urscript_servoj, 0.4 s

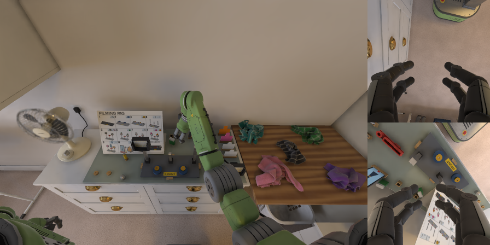R joints -19 21 48 51 126 146 5, 595 1 274, 11 12 -99, -73 68 0, 33, tips 18 -27 146, 18 22 146, -18 21 146, -18 -22 146. L joints 72 -4 23 95 117 151 55, 195 550 103, 0 -1 -100, -99 -16 0, 59, tips 18 38 146, 18 -37 147, -18 -37 147, -18 37 147. Torso joints 795. Base. Camera 115 2 845, 72 0 -70, 0 -100 0
servoj([-0.3288, 0.3740, 0.8401, 0.8876, 2.2053, 2.5507, 0.0919]) # right
rq_move(189) # right
set_thumb([0.018, -0.027, 0.146]) # right
set_index([0.018, 0.022, 0.146]) # right
set_middle([-0.018, 0.021, 0.146]) # right
set_ring([-0.018, -0.022, 0.146]) # right
servoj([1.2590, -0.0731, 0.4007, 1.6587, 2.0488, 2.6374, 0.9533]) # left
rq_move(137) # left
set_thumb([0.018, 0.038, 0.146]) # left
set_index([0.018, -0.037, 0.147]) # left
set_middle([-0.018, -0.037, 0.147]) # left
set_ring([-0.018, 0.037, 0.147]) # left
set_torso([0.795])
set_base([0.000, 0.000, 0.0000])

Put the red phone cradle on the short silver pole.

servoj([-0.1491, 0.4324, 0.8043, 0.7046, 2.2704, 2.4420, -0.4038]) # right
rq_move(196) # right
set_thumb([0.018, -0.023, 0.147]) # right
set_index([0.018, 0.024, 0.147]) # right
set_middle([-0.018, 0.023, 0.147]) # right
set_ring([-0.018, -0.024, 0.147]) # right
servoj([1.2593, -0.0723, 0.4004, 1.6576, 2.0495, 2.6363, 0.9535]) # left
set_middle([-0.018, -0.038, 0.147]) # left
set_ring([-0.018, 0.038, 0.147]) # left
set_base([0.000, 0.000, -0.0002])
